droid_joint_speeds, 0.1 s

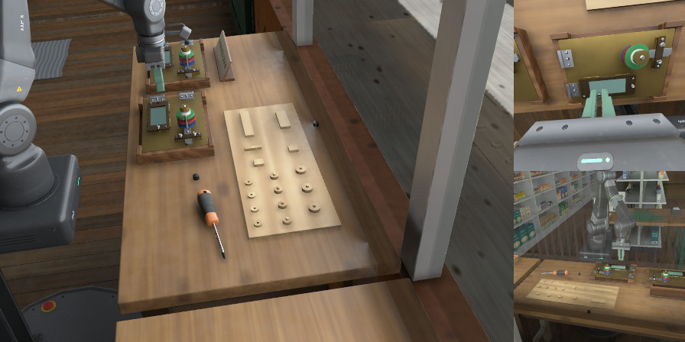R joints -45 29 99 0 52 46, 401 253 110, 0 -1 -100, -1 -100 1, 8. Torso joints 503. Base. Camera 480 -1080 815, 10 79 -61, 99 -16 -4

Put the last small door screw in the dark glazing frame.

[-0.28, 0.30, -0.02, 0.00, -0.27, 0.28, 0.95, 0.000, 0.000, 0.000, 0.00]
